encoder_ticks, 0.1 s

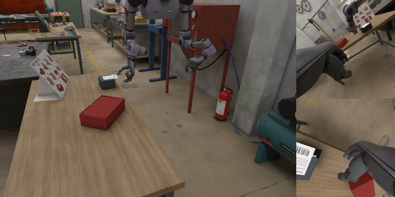R joints -26 2 116 -19 -79 -78, 250 -393 897, 4 -83 -55, 28 54 -79, 54, tips 15 12 124, 24 81 125, 5 81 125, -11 41 66, -27 38 59. L joints -4 3 108 60 -92 -74, 370 109 924, 3 -34 -94, -10 94 -34, 30, tips 15 -24 125, 23 -70 125, 5 -69 125, -11 -40 66, -27 -38 60. Torso joints 598. Base. Camera 1649 -741 1447, -83 33 -45, 36 93 1
1756,2071,3371,1837,1146,1165,54,15,12,124,24,81,125,5,81,125,-11,41,66,-27,38,59,2006,2087,3277,2728,999,1203,30,15,-24,125,23,-70,125,5,-69,125,-11,-40,66,-27,-38,60,598,0,0,2048

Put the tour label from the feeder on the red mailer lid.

1701,2023,3358,1777,1131,1060,54,15,12,124,24,80,125,5,81,125,-11,41,65,-27,38,59,2005,2087,3278,2728,1000,1203,30,15,-24,124,22,-69,125,5,-69,125,-11,-40,67,-27,-38,60,598,0,0,2048
